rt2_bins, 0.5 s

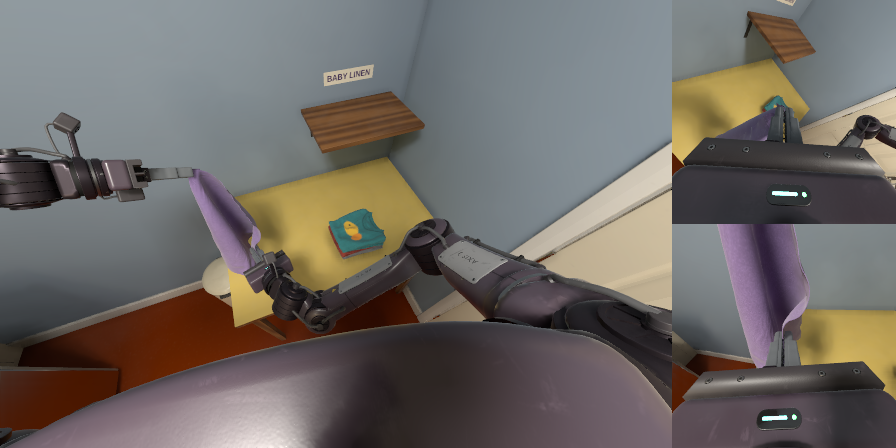R 451 163 263, 84 46 -29, 46 -88 -7, 2. L 527 238 507, 44 -77 -45, -57 -64 52, 2. Base. Camera 125 -9 841, 54 -10 -83, -18 -98 0

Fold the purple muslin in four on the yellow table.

0 122 129 155 130 164 154 255 153 137 124 153 106 140 253 128 128 128
